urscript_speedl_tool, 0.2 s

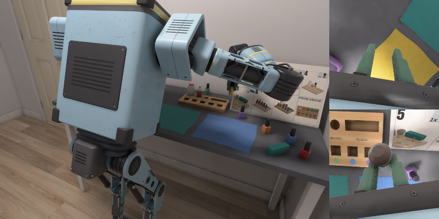R 357 374 998, 8 95 31, 98 -2 -20, 23. L -124 319 1148, 39 92 -1, -4 1 -100, 31. Base. Camera 1314, 0 45 89, 100 -1 0

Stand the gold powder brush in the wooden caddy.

speedl(in_tool([0.083, -0.109, 0.042, -0.12, 0.56, 0.22]), a=5) # right
rq_move(220) # right
speedl(in_tool([0.000, 0.000, 0.000, 0.00, 0.00, 0.00]), a=5) # left
rq_move(183) # left
set_base([0.000, 0.000, 0.00])
